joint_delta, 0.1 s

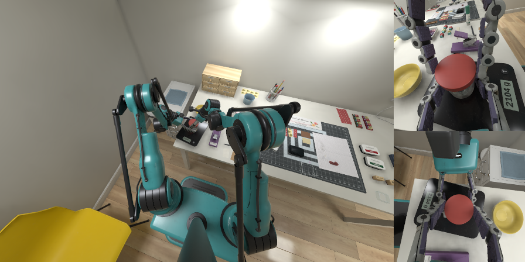R joints -30 41 141 22 75 123, 511 199 102, 5 44 -90, 99 -11 1, 70. L joints 27 57 163 54 103 81, 512 200 49, 16 -80 -58, -98 -20 0, 62. Torso joints 121. Camera 36 23 862, 47 15 -87, 31 -95 0

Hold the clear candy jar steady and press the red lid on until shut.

R499514508495505502490 L500499499501501499495
